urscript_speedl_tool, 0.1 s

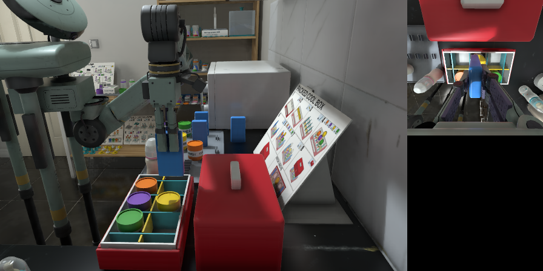R -84 234 592, -1 100 1, -6 0 -100, 20. Base. Camera 451, -1 35 94, 100 3 0

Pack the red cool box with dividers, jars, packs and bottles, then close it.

speedl(in_tool([-0.021, 0.277, 0.017, 0.00, 0.00, 0.00]), a=5)
rq_move(234)
set_base([0.000, 0.000, 0.00])
